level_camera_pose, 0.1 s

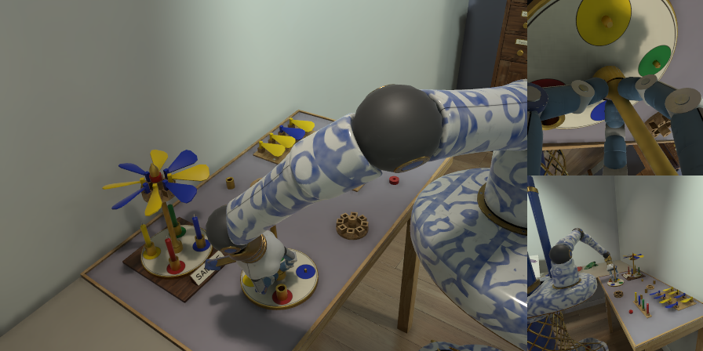R -49 723 675, 22 86 45, 38 -51 77, 10, tips 0 -15 142, 10 6 146, -11 6 146. Base. Camera 761, -6 59 81, 99 10 0
R488681419522586545538449577010t500500500i500500500m500500500 B500500500

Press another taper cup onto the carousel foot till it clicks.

R488683419527586544545449573037t500527483i460478455m541477455
